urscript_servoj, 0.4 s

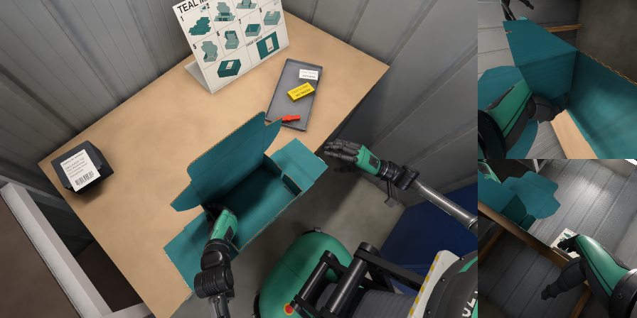R joints -31 5 23 91 137 -53 -129, 331 -306 780, 78 26 -57, 54 18 82, 96, tips 15 -13 123, 21 103 125, 4 106 126, -13 107 122, -28 105 102. L joints 14 36 -34 101 54 -38 -99, 506 106 823, 80 -2 -60, 17 97 19, 0, tips 15 -42 124, 20 -55 125, 4 -51 125, -12 -48 121, -28 -50 109. Torso joints 316. Base. Camera 350 154 1504, 29 -32 -90, -76 -66 -1
servoj([-0.5465, 0.0864, 0.4042, 1.5958, 2.3954, -0.9171, -2.2476]) # right
rq_move(0) # right
set_thumb([0.015, -0.013, 0.123]) # right
set_index([0.021, 0.103, 0.125]) # right
set_middle([0.004, 0.106, 0.126]) # right
set_ring([-0.013, 0.107, 0.122]) # right
set_little([-0.028, 0.105, 0.102]) # right
servoj([0.2443, 0.6200, -0.5974, 1.7616, 0.9407, -0.6658, -1.7204]) # left
rq_move(255) # left
set_thumb([0.015, -0.042, 0.124]) # left
set_index([0.020, -0.055, 0.125]) # left
set_middle([0.004, -0.051, 0.125]) # left
set_ring([-0.012, -0.048, 0.121]) # left
set_little([-0.028, -0.050, 0.109]) # left
set_torso([0.316])
set_base([0.000, 0.000, 0.0000])

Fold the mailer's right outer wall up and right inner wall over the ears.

servoj([-0.4165, 0.0256, 0.3850, 1.3467, 2.4272, -0.9935, -2.4171]) # right
set_thumb([0.015, -0.012, 0.123]) # right
set_index([0.021, 0.106, 0.124]) # right
set_little([-0.028, 0.104, 0.102]) # right
servoj([0.2430, 0.6185, -0.6014, 1.7522, 0.9453, -0.6605, -1.7291]) # left
set_thumb([0.015, -0.073, 0.107]) # left
set_index([0.020, -0.037, 0.116]) # left
set_middle([0.005, -0.043, 0.121]) # left
set_ring([-0.012, -0.043, 0.119]) # left
set_base([0.000, 0.000, 0.0002])
